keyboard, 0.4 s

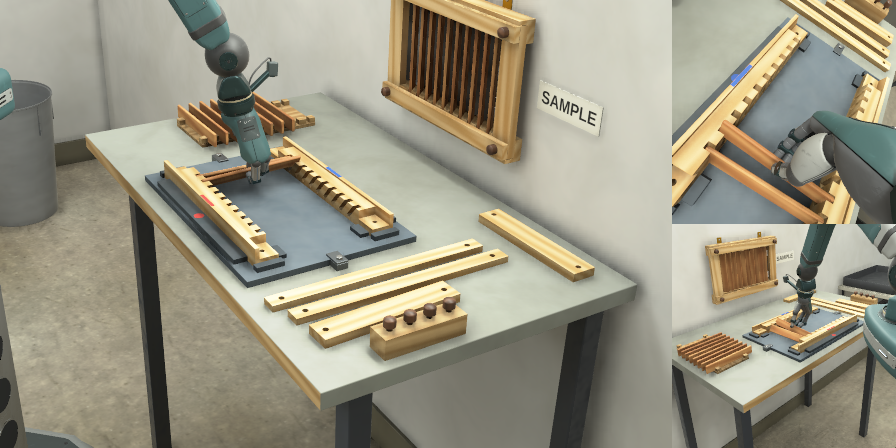R -143 724 1624, -11 81 58, 39 57 -73, 3, tips 13 38 124, 21 55 125, 5 56 125. Base. Camera 763, 1 46 89, 100 -1 0

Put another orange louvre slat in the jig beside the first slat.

> a4 f7 w4 x3 thumb 2 0 0
